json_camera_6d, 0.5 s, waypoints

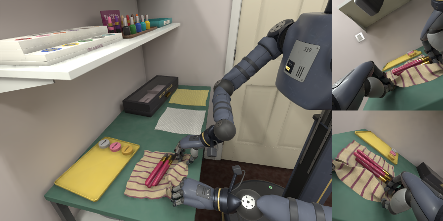R 76 205 725, -12 84 54, -91 -30 27, 18, tips 16 31 124, 21 65 125, 4 64 126, -12 63 122, -28 65 110. L 37 274 589, -52 51 69, 79 59 16, 0, tips 13 -42 124, 22 -47 124, 4 -46 125, -13 -47 122, -27 -49 109. Base. Camera 1021, -6 -86 -50
{"right": {"position": [0.076, 0.205, 0.725], "rotation": [-0.391, 0.456, -0.799, -0.913, -0.305, 0.272], "gripper": 0.018, "thumb": [0.016, 0.031, 0.124], "index": [0.021, 0.065, 0.125], "middle": [0.004, 0.064, 0.126], "ring": [-0.012, 0.063, 0.122], "little": [-0.028, 0.065, 0.110]}, "left": {"position": [0.037, 0.274, 0.589], "rotation": [0.318, -0.629, 0.709, 0.793, 0.586, 0.164], "gripper": 0.000, "thumb": [0.013, -0.042, 0.124], "index": [0.022, -0.047, 0.124], "middle": [0.004, -0.046, 0.125], "ring": [-0.013, -0.047, 0.122], "little": [-0.027, -0.049, 0.109]}, "base": [0.000, 0.000, 0.000]}

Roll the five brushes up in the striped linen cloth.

{"right": {"position": [0.076, 0.207, 0.726], "rotation": [-0.383, 0.468, -0.797, -0.923, -0.221, 0.314], "gripper": 0.006, "thumb": [0.015, 0.037, 0.122], "index": [0.021, 0.060, 0.124], "middle": [0.004, 0.059, 0.125], "ring": [-0.012, 0.058, 0.122], "little": [-0.027, 0.059, 0.110]}, "left": {"position": [0.037, 0.275, 0.589], "rotation": [0.318, -0.629, 0.709, 0.794, 0.586, 0.164], "gripper": 0.000, "thumb": [0.018, -0.066, 0.114], "index": [0.019, -0.034, 0.119], "middle": [0.005, -0.040, 0.122], "ring": [-0.013, -0.047, 0.122], "little": [-0.027, -0.050, 0.109]}, "base": [0.000, 0.000, 0.000]}
